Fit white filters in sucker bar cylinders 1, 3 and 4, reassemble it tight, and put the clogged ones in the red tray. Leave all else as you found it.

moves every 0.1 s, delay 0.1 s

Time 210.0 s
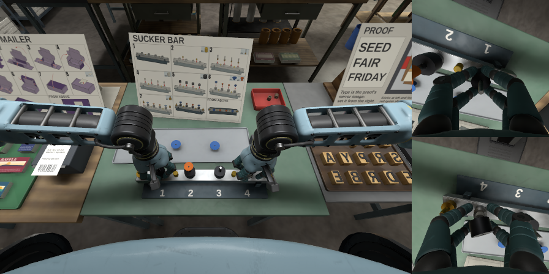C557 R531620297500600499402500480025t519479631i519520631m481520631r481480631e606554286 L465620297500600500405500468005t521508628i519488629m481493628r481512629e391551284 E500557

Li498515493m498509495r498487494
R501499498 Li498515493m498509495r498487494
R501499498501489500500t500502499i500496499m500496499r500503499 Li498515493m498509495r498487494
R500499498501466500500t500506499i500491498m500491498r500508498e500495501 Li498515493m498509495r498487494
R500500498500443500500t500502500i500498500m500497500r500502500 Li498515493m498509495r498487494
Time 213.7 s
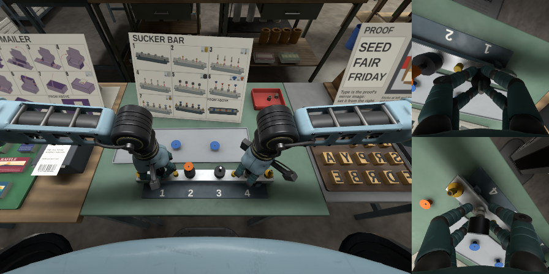C557 R532620297500600500451500413021t519482631i519519631m481519631r481482631e606552286 L465620297500600500405500468005t521508628i519488629m481494628r481511629e391551284 E500557

R500499498500423500500t500505500i500495500m500496500r500505500 Li498516492m498510494r498487494
R500499498500429500500i500496500m500496500 Li498516492m498510494r498487494
R500499498500468500500t500501500i500499500m500499500e500497501 Li498516493m498510495r498487494
R500500498500516500500t500504498i500494498m500494498r500508497 Li498516493m498509495r498486494
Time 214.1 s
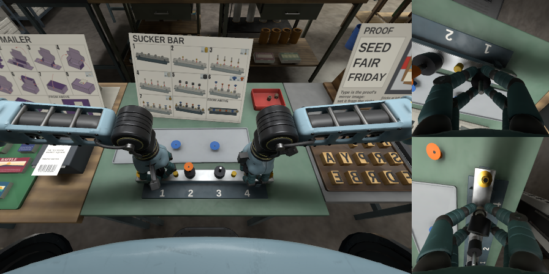C557 R532620297500600499525499403012t519486631i519514631m481515631r481486631e606550287 L465621297500600500405500468004t521508628i519488629m481494628r481511629e391551284 E500557

R500500498501554500500t500501500i500499500m500498500r500501500 Li498516493m498509495r498486494
R500500498501571500500e499504500 Li498516493m498510495r498486494
R500500498500576500500t500499501 Li498516493m498510495r498487494
R500499499500577500500 Li498516493m498510495r498486494
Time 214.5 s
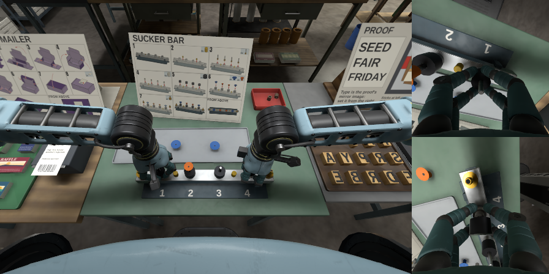C557 R532620297500600500467500406009t519487631i519513631m481513631r481488631e606551286 L465620297500600500405500468004t521508628i519488629m481494628r481511630e391551284 E500557

R500499499500577500500 Li498516493m498510495r498486494
R500499498500574500500e501505499 Li498516493m498510495r498486494
R500500498500554500500 Li498516493m498510495r498486494
R501500498500530500500 Li498516493m498510495r498486494
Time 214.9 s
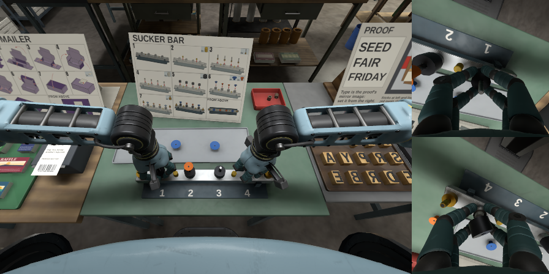C557 R531620297500600500407500464010t519487631i519513631m481513631r481487631e606553286 L465620297500600500405500468004t521508628i519488629m481494628r481511630e391551284 E500557

Li498516493m498510494r498486494
Li498516493m498510494r498487494
R500499498 Li498516493m498510494r498487494
Li498516493m498510495r498486494
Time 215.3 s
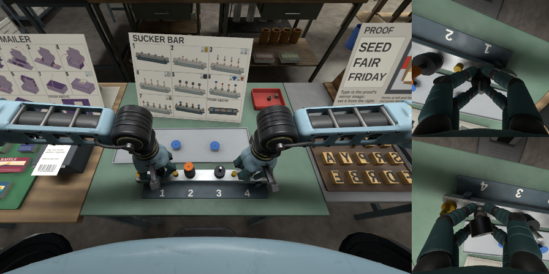C557 R532620297500600499402500481010t519487631i519513631m481514631r481487631e606553286 L465620297500600500405500468004t521508628i519488629m481494628r481511630e391551284 E500557

Rt500490500i500510500m500509500r500490500 Lt498495498i498516493m498510495r498486494
R500498498 Li498516493m498510495r498486494
Ri500508500 Li498516493m498510495r498486494
Li498516493m498510495r498486494
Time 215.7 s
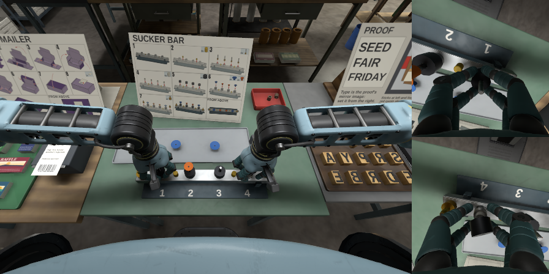C557 R532620297500600500402500480025t519479631i519520631m481520631r481480631e606553286 L465620297500600500405500468005t521508628i519488629m481494628r481511630e391551284 E500557

Li498516493m498510494r498486494
Li498516493m498510494r498487494
R500499499500489500500t500501500i500499500m500499500r500501500 Li498516493m498510494r498487494
R500499499500466500500 Li498516493m498510494r498487494
R500500498501443500500e500495501 Li498516493m498510495r498486494
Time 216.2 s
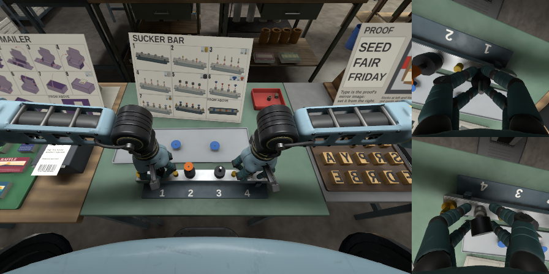C557 R532620297500600499402500478029t519477631i519522631m481522631r481478631e606553286 L465620297500600500405500468005t521508628i519488629m481494628r481511630e391551284 E500557

R500500498501430500500 Li498516493m498510495r498486494
R500500498500425500500t500505500i500495500m500496500r500506500 Li498516493m498510495r498486494
R500500498500424500500 Li498516493m498510494r498486494
R500500498500423500500t500505500i500495500m500496500r500506500e499493502 Li498516493m498510494r498487494
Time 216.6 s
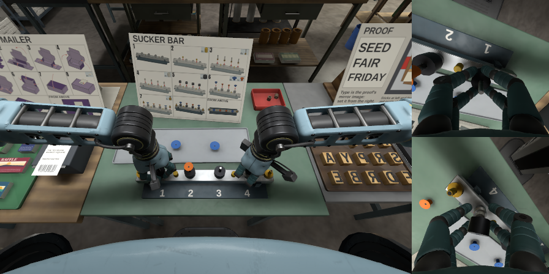C557 R532620297500600500441500419025t519479631i519521631m481521631r481479631e606552286 L465621297500600500405500468005t521508628i519488629m481493628r481511630e391551285 E500557

R500499498500423500500t500505500i500495500m500496500r500505500 Li498516493m498510494r498487494
R500499498500445500500t500504500i500496500m500496500 Li498516493m498510494r498487494
R500499498500492500500t500501500i500499500m500499500 Li498516493m498510495r498486494
R500499499501537500500t500504498i500493498m500494498r500508497 Li498516493m498510495r498486494
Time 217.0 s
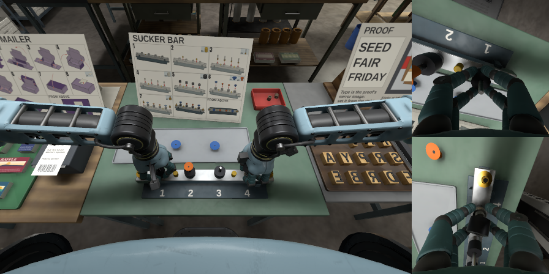C557 R532620297500600499521499402013t519486631i519515631m481516631r481486631e606550287 L465620297500600500405500468005t521508628i519488629m481493628r481511630e391551284 E500557

R500499499501565500500t500501500i500499500m500498500r500501500e499504500 Li498516493m498510494r498486494
R500500498501574500500 Li498516493m498510494r498487494
R500500498500576500500 Li498516493m498510494r498487494
R500500498500577500500 Li498516493m498510495r498486494
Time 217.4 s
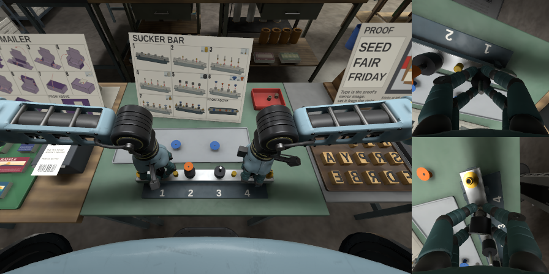C557 R532620297500600500467500406008t519487631i519512631m481513630r481489631e606551286 L465620297500600500405500468005t521508628i519488629m481493628r481511630e391551284 E500557

R500499498500577500500r500499500e499504500 Li498516493m498510495r498486494
R500500498500566500500 Li498516493m498510495r498486494
R500499498500542500500 Li498516493m498510494r498486494
R501500499500520500500 Li498516493m498510494r498487494
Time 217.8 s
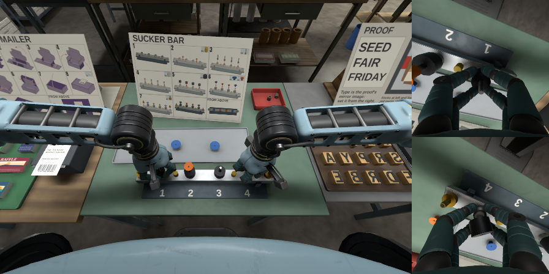C557 R531620297500600500407500464010t519487631i519513631m481513631r481487631e606553286 L465620297500600500405500468005t521508628i519488629m481493628r481511630e391551284 E500557

Li498516493m498510494r498487494
Li498516493m498510494r498487494
R500499498 Li498516493m498510495r498486494
Rt500495500i500505500m500504500r500495500 Li498516493m498510495r498486494
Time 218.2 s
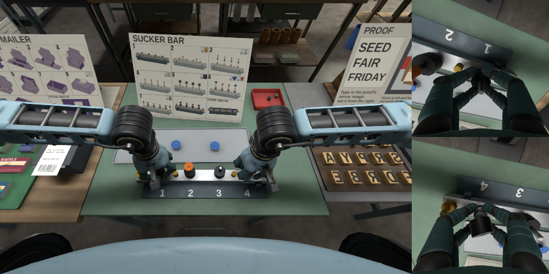C557 R532621297500600500402500481010t519487631i519513631m481513631r481487631e606553286 L465621297500600500405500468005t521508628i519488629m481493628r481511630e391551284 E500557

Rt500490500i500510500m500509500r500490500 Li498516493m498510495r498486494
R500498498t500491500r500491500 Li498516493m498510494r498486494
Li498516493m498510494r498487494
Li498516493m498510494r498487494
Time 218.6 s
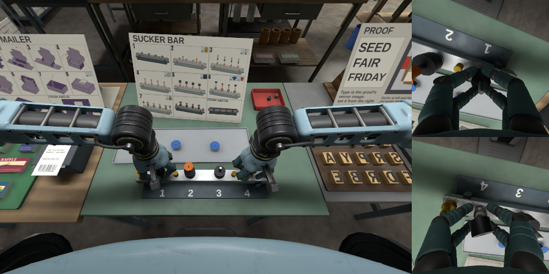C557 R532620297500600499402500481025t519479631i519520631m481520631r481480631e606553286 L465621297500600500405500468005t521508628i519488629m481493628r481511630e391551284 E500557

Li498516493m498510495r498486494
R500499498500497500500t500501500i500499500m500499500r500501500 Li498516493m498510495r498486494
R500499498500478500500m500499500r500501500 Li498516493m498510495r498486494
R500500498500454500500 Li498516493m498510494r498486494
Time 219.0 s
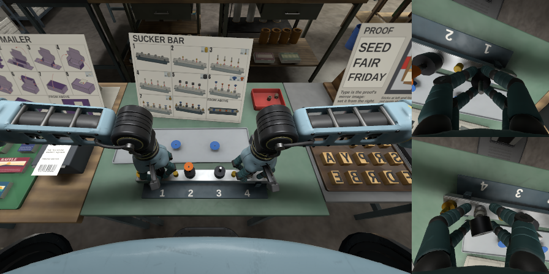C557 R532620297500600499402500479028t519478631i519522631m481522631r481478631e606553286 L465621297500600500405500468005t521508628i519488629m481493628r481511630e391551284 E500557

R500500498500435500500e499494502 Li498516493m498510494r498487494
R500500498500426500500t500505500i500496500m500496500r500505500 Li498516493m498510494r498487494
R500499499500424501500i500495500 Li498516493m498510495r498486494
R500500498500423501500t500505500m500496500r500505500 Li498516493m498510495r498486494
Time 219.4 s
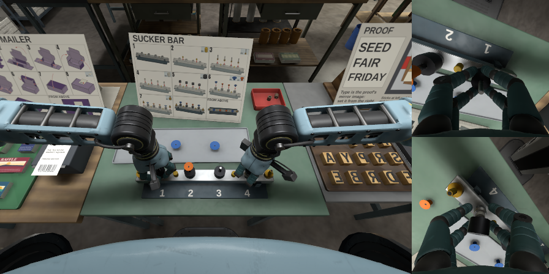C557 R532620297500600499451500413021t519482631i519519631m481519631r481481631e606552286 L465621297500600500405500468005t521508628i519488629m481493628r481511630e391551284 E500557

R500500498500423500500t500505500i500495500m500496500r500505500e499494502 Li498516493m498510495r498486494
R500500498501428500500i500495500m500496500r500504500 Li498516493m498510494r498486494
R500499498501468500500t500501500i500499500m500499500r500501500 Li498516493m498510494r498486494
R500499498501516500500t500504498i500494498m500494498r500507498 Li498516493m498510494r498487494
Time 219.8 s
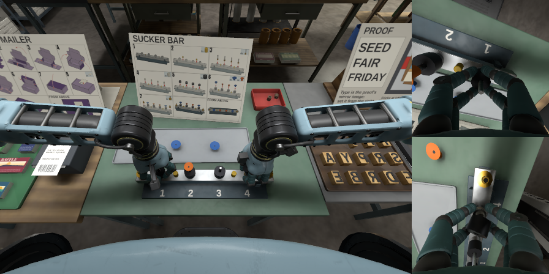C557 R532621297500600500525500403012t519486631i519514631m481515631r481486631e606550287 L465621297500600500405500468005t521508628i519488629m481493628r481511630e391551284 E500557

R500499498500554500500t500501500i500499500m500498500r500501500e500503500 Li498516493m498510494r498487494
R500500498500571500500t500504499i500495499m500496499r500506498 Li498516493m498510495r498487494
R500500498500576500500t500506498i500490496m500491497r500510496 Li498516493m498510495r498486494
R500500498500577500500t500499501i500501501m500500501r500499501 Li498516493m498510495r498486494
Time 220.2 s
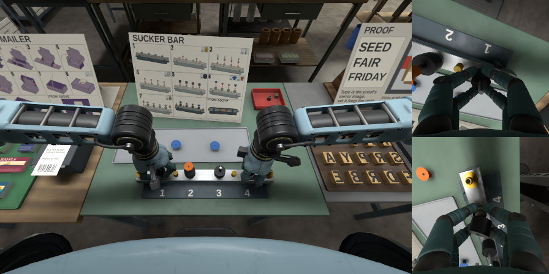C557 R532620297500600500467500406006t519489630i519511630m481512630r481489630e606551286 L465620297500600500405500468005t521508628i519488629m481493628r481511630e391551284 E500557

R500499499500577500500t500497501e501505499 Li498516493m498510494r498486494
R501499499500574500500m500505502 Li498516493m498510494r498487494
R500499499501555500500m500503501 Li498516493m498510494r498487494
Li498516493m498510495r498487494
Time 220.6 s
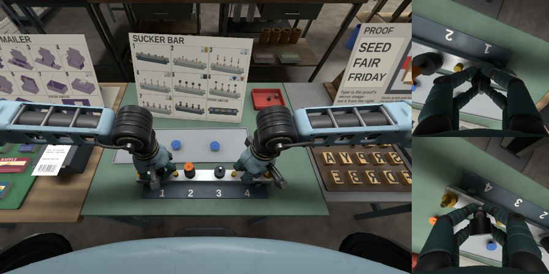C557 R532620297500600500404500471009t519487631i519512631m481513631r481488631e606554286 L465621297500600500405500468005t521508628i519488629m481493628r481511630e391551284 E500557

Rr500499500 Li498516493m498510495r498486494
R500500498500503500500 Li498516493m498510495r498486494
Li498516493m498510494r498486494
Li498516493m498510494r498487494
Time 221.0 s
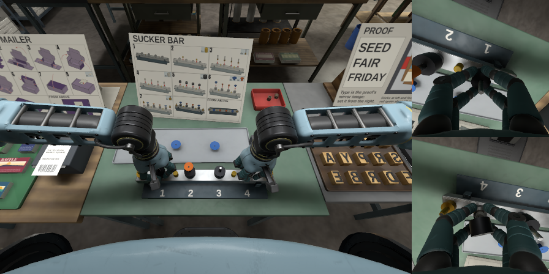C557 R531621297500600500402500481009t519487631i519513631m481513631r481487631e606554286 L465621297500600500405500468005t521508628i519488629m481493628r481511630e391551284 E500557

Li498516493m498510494r498487494
Rt500492500i500509500m500508500r500492500 Li498516493m498510495r498487494
R500498498t500490500i500510500m500510500r500490500 Li498516493m498510495r498486494
Li498516493m498510495r498486494
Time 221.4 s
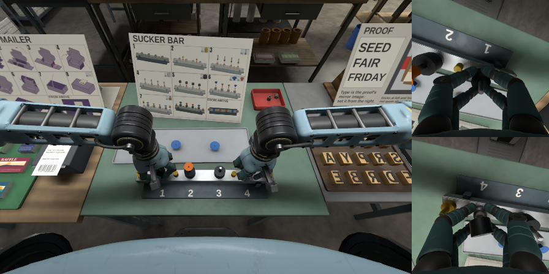C557 R531621297500600500402500481016t519484631i519516631m481516631r481484631e606554286 L465621297500600500405500468005t521508628i519488629m481493628r481511630e391551284 E500557

Li498516493m498510494r498486494
Li498516493m498510494r498487494
Li498516493m498510494r498487494
R501499498500492500500t500501500i500499500m500499500r500501500 Li498516493m498510495r498486494
R501499498500470500500 Li498516493m498510495r498486494
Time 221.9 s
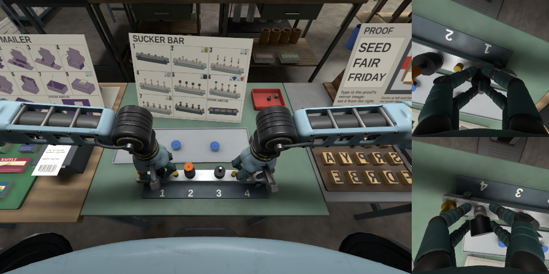C557 R531620297500600500402500481029t519477631i519522631m481523631r481477631e606554286 L465621297500600500405500468005t521508628i519488629m481493628r481511630e391551284 E500557

R500499498500447500500e499493502 Li498516493m498510495r498486494
R500500498500432500500 Li498516493m498510495r498486494
R500500498500425500500t500505500i500495500m500495500r500506500 Li498516493m498510494r498486494
R500500498500423500500 Li498516493m498510494r498487494
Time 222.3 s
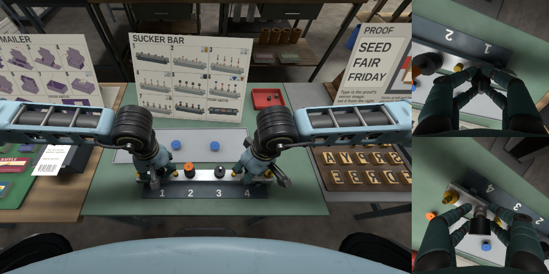C557 R532620297500600500422500437027t519478631i519521631m481522631r481478631e606552286 L465620297500600500405500468005t521508628i519488629m481493628r481511630e391551284 E500557

R500499498500423500500t500505500i500495500m500495500r500506500e498494502 Li498516493m498510494r498487494
R500499499500423500500t500505500i500495500m500495500r500505500 Li498516493m498510495r498487494
R500499499500438500500t500501500i500499500m500499500r500502500 Li498516493m498510495r498486494
R500500498500483500500t500504499i500492498m500493498r500508498 Li498516493m498510495r498486494
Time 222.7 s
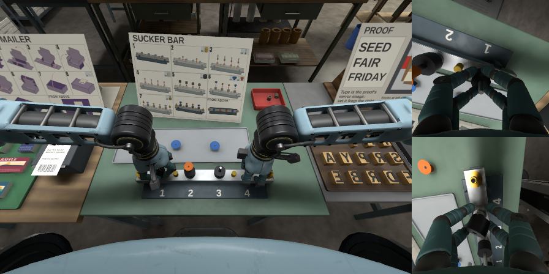C557 R532620297500600500500500400016t519484631i519516631m481517631r481484631e606551287 L465621297500600500405500468005t521508628i519488629m481493628r481511630e391551284 E500557

R500500498501529500500t500501499i500498499m500499499r500502499e500502500 Li498516493m498510494r498486494
R500500498501561500500t500506498i500491496m500491497r500509496 Li498516493m498510494r498487494
R500500498501573500500t500510496i500486493m500486494r500515493 Li498515493m498510494r498487494
R500499498500576500500t500512495i500482492m500482492r500518491e502505499 Li498516493m498510495r498487494
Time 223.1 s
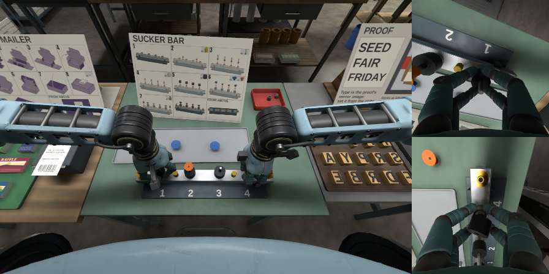C557 R532621297500600500493500400008t519487630i519511630m481512630r481489630e606551287 L465621297500600500405500468005t521508628i519488629m481493628r481511630e391551284 E500557

R500499498500577500500t500496502i500506503m500505503r500494503 Li498516493m498510495r498486494
R500500498500577500500i500509505r500491504 Li498516493m498510495r498486494
R500500498500570500500e500502500 Li498516493m498510495r498486494
R500499499500547500500t500498501r500496501 Li498516493m498510494r498486494
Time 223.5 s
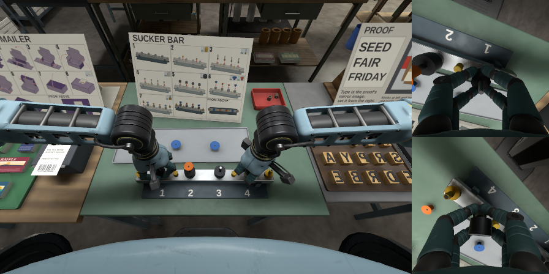C557 R531620297500600500412500452006t519488630i519510630m481511630r481489630e606553286 L465620297500600500405500468005t521508628i519488629m481493628r481511630e391551284 E500557

R501499499500524500500i500502500 Li498515493m498510494r498487494
Li498515493m498510494r498487494
Li498515493m498510495r498487494
Li498516493m498510495r498486494
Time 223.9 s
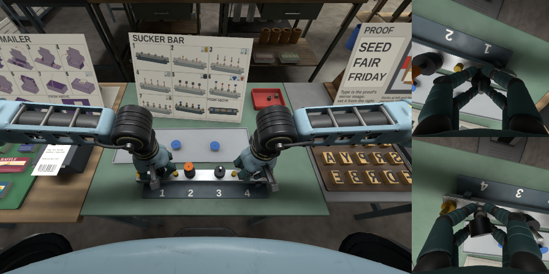C557 R532620297500600499402500481010t519487631i519513631m481513631r481487631e606553286 L465620297500600500405500468005t521508628i519488629m481493628r481511630e391551284 E500557

Rt500497500i500503500m500503500r500497500 Li498516493m498510495r498486494
R500499498t500490500i500509500m500510500r500490500 Li498516493m498510495r498486494
Rt500491500m500509500 Li498515493m498510495r498486494
R500498498 Li498515493m498510494r498487494
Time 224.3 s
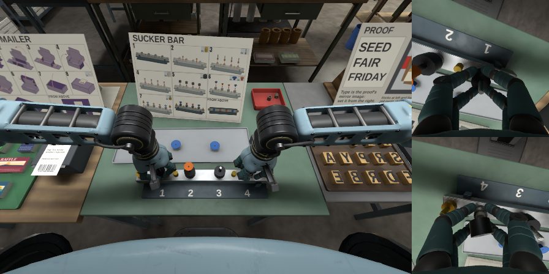C557 R532620297500600499402500481020t519481631i519518631m481518631r481482631e606553286 L465620297500600500405500468005t521508628i519488629m481493628r481511630e391551284 E500557

Li498515493m498510494r498487494
Li498515493m498510494r498487494
Rt500501500m500499500r500501500 Li498515493m498510495r498486494
R500500498501482500500m500499500 Li498516493m498510495r498486494
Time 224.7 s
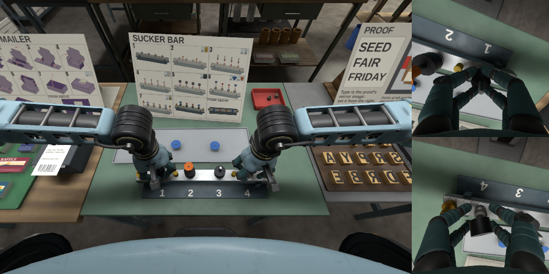C557 R532620297500600499402500481028t519478631i519522631m481522631r481478631e606553286 L465620297500600500405500468005t521508628i519488629m481493628r481511630e391551284 E500557

R500500498500458500500i500499500 Li498516493m498510495r498486494
R500500498500437500500 Li498516493m498510495r498486494
R500500498500427500500t500502500i500498500m500497500r500502500 Li498515493m498510494r498486494
R500500498500424500500t500505500i500495500m500494500r500504500e499493502 Li498515493m498510494r498487494
